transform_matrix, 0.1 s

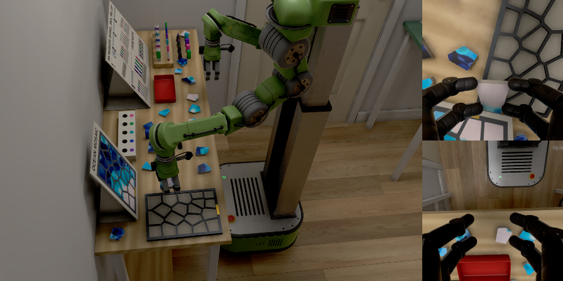R 236 -189 121, 0 0 -100, 0 100 0, 48, tips 18 -32 147, 18 32 147, -18 32 147, -18 -31 147. L 444 347 86, 0 -1 -100, -26 97 -1, 36, tips 18 26 130, 18 -26 130, -18 -20 130, -18 20 130. Base. Camera 443 1218 1302, -10 -65 -75, -99 11 4
right matrix: -1.000 0.000 -0.002 0.236 0.000 1.000 0.000 -0.189 0.002 0.000 -1.000 0.121; gripper: 0.048; thumb: 0.018 -0.032 0.147; index: 0.018 0.032 0.147; middle: -0.018 0.032 0.147; ring: -0.018 -0.031 0.147
left matrix: -0.967 -0.256 -0.002 0.444 -0.256 0.967 -0.009 0.347 0.004 -0.008 -1.000 0.086; gripper: 0.036; thumb: 0.018 0.026 0.130; index: 0.018 -0.026 0.130; middle: -0.018 -0.020 0.130; ring: -0.018 0.020 0.130
base: 0.000 0.000 0.000

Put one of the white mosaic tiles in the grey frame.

right matrix: -1.000 0.000 -0.002 0.236 0.000 1.000 -0.001 -0.190 0.002 -0.001 -1.000 0.121; thumb: 0.018 -0.033 0.147; ring: -0.018 -0.032 0.147
left matrix: -0.973 -0.231 0.001 0.416 -0.231 0.973 -0.001 0.396 0.000 -0.001 -1.000 0.085; gripper: 0.021; thumb: 0.018 0.020 0.128; index: 0.018 -0.018 0.127; middle: -0.018 -0.011 0.126; ring: -0.018 0.012 0.126
